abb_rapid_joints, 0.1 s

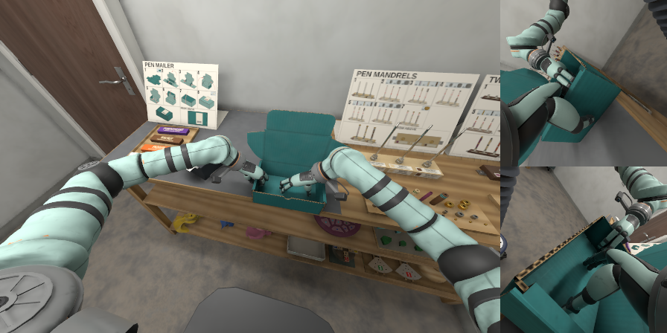R joints 55 34 -44 89 102 -81 -23, 497 -38 853, 9 3 -100, -5 100 2, 79, tips 12 -6 104, 17 85 105, 3 85 105. L joints 59 54 -58 100 107 -55 -33, 499 100 866, 21 -9 -97, 0 100 -9, 4, tips 14 -31 103, 18 -47 104, 3 -48 103. Torso joints 231. Base. Camera 144 21 1354, 65 19 -74, 24 -97 -3
T_ROB_R: MoveAbsJ [55.4,34.0,-43.7,89.4,102.4,-81.1,-22.6], vmax, fine, tool0;
T_ROB_R: g_MoveTo 79.1;
T_ROB_R: Set_thumb [11.9,-6.5,104.4];
T_ROB_R: Set_index [17.5,85.4,105.0];
T_ROB_R: Set_middle [3.0,85.1,105.1];
T_ROB_L: MoveAbsJ [59.3,54.3,-57.6,99.7,106.5,-55.0,-33.2], vmax, fine, tool0;
T_ROB_L: g_MoveTo 4.2;
T_ROB_L: Set_thumb [13.7,-31.1,102.6];
T_ROB_L: Set_index [17.6,-47.3,103.7];
T_ROB_L: Set_middle [2.9,-48.4,102.9];
Set_torso [230.6];
Set_base [0.0,0.0,0.0];

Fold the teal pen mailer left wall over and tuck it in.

T_ROB_R: MoveAbsJ [55.0,33.6,-43.5,88.6,102.5,-80.6,-23.8], vmax, fine, tool0;
T_ROB_R: g_MoveTo 64.5;
T_ROB_R: Set_thumb [15.9,4.9,107.2];
T_ROB_R: Set_middle [3.2,85.6,104.6];
T_ROB_L: MoveAbsJ [54.5,54.7,-55.6,103.6,95.5,-47.1,-36.7], vmax, fine, tool0;
T_ROB_L: g_MoveTo 0.0;
T_ROB_L: Set_thumb [13.6,-44.1,98.1];
T_ROB_L: Set_index [17.0,-41.5,101.8];
T_ROB_L: Set_middle [3.9,-46.4,101.9];
Set_torso [229.7];
Set_base [0.1,0.0,0.0];
